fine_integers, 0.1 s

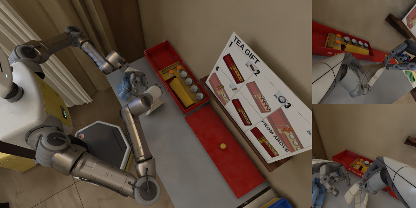R 548 -102 223, -7 42 -91, 98 18 0, 0, tips 17 43 134, 19 58 135, 7 49 68, -11 46 60. L 523 -33 163, -27 -86 -43, -93 12 35, 22, tips 14 -24 134, 16 -78 135, 7 -47 80, -11 -43 72. Base. Camera 402 -562 1169, 14 37 -92, 88 -48 -6
54777,-10206,22313,-17795,-21367,-3990,0,1728,4262,13365,1883,5801,13507,698,4877,6771,-1080,4634,6036,52264,-3260,16275,15163,-13860,5495,2153,1431,-2441,13362,1613,-7751,13518,669,-4678,8050,-1096,-4348,7167,0,0,0

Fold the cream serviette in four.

54778,-10191,22321,-17795,-21369,-3990,20,1926,5852,12766,2068,4301,12889,691,4893,6815,-1078,4637,6029,51974,-4082,15890,15167,-13865,5495,2163,1444,-2421,13365,1589,-7725,13515,663,-4686,8067,-1098,-4348,7177,1,-1,0
